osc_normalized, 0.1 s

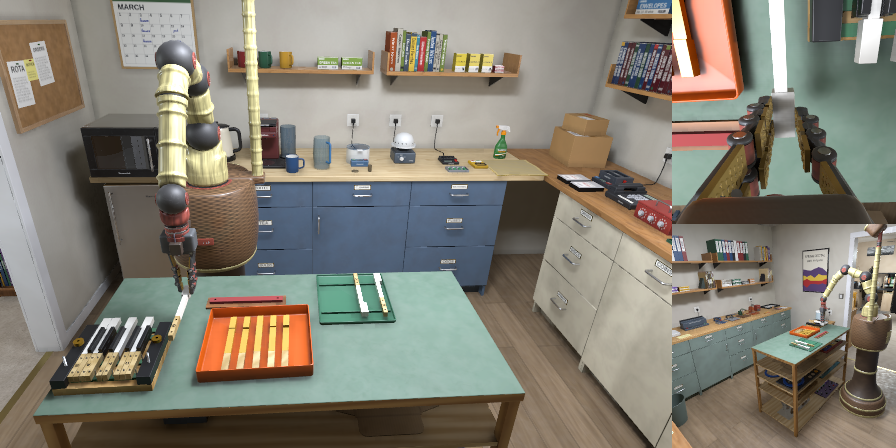R 579 13 128, -1 1 -100, -1 -100 -1, 21. Base. Camera 1715 334 853, -90 10 -42, 10 99 2

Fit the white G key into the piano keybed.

[0.057, -0.168, 0.006, 0.000, 0.000, 0.000, 0.82, 0.000, 0.000, 0.000]
